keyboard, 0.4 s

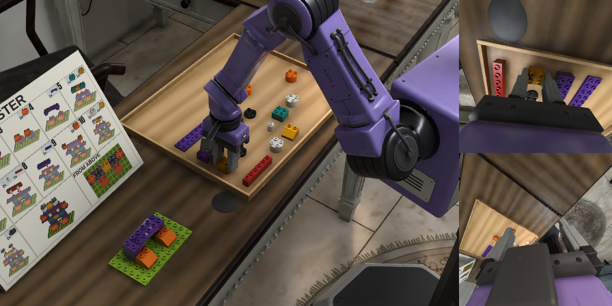R 306 767 1538, 0 100 0, 98 0 21, 94. L -7 1042 1007, 0 100 0, -81 0 59, 30. Camera 1069, 0 71 70, 100 0 0

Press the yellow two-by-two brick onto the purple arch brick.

L> a6 r27 s9 x29
